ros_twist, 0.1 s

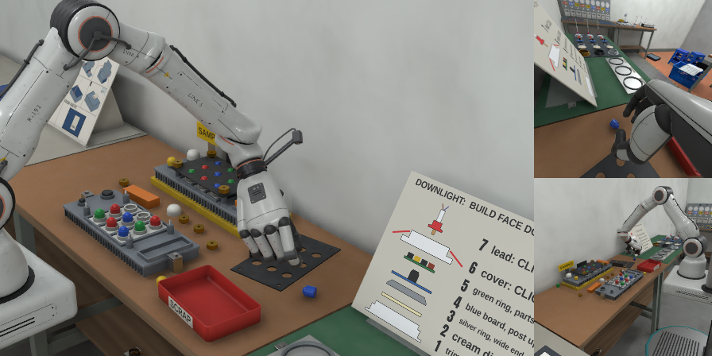R 596 -289 75, 31 -31 -90, -71 -71 0, 17, tips 24 39 154, 24 94 156, 9 62 105, -14 57 94, -30 56 85. Base. Camera -459 -1275 909, 64 65 -41, 72 -69 1

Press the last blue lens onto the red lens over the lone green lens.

twist: {linear: {x: -0.014, y: -0.042, z: -0.041}, angular: {x: -0.13, y: -0.08, z: -0.70}}
gripper: {position: 0.017}
thumb: {thumb_x: 0.000, thumb_y: 0.000, thumb_z: 0.000}
index: {index_x: 0.000, index_y: 0.000, index_z: 0.000}
middle: {middle_x: 0.000, middle_y: 0.000, middle_z: 0.000}
ring: {ring_x: 0.000, ring_y: 0.000, ring_z: 0.000}
little: {little_x: 0.000, little_y: 0.000, little_z: 0.000}
cmd_vel: {linear: {x: 0.000, y: 0.000}, angular: {z: 0.00}}
